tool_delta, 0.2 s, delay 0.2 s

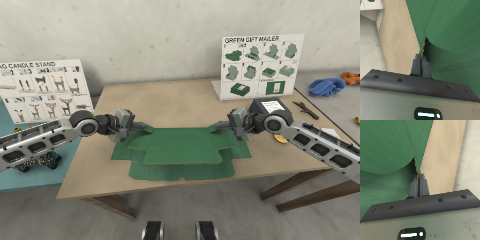R 162 438 350, -59 67 45, -44 -74 51, 2. L -153 438 345, 58 67 46, -44 74 -52, 2. Base. Head 0 49. Camera 485, 0 75 66, 100 0 0

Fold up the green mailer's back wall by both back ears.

R497498502499507530498 L496501503501506470498 B500500500
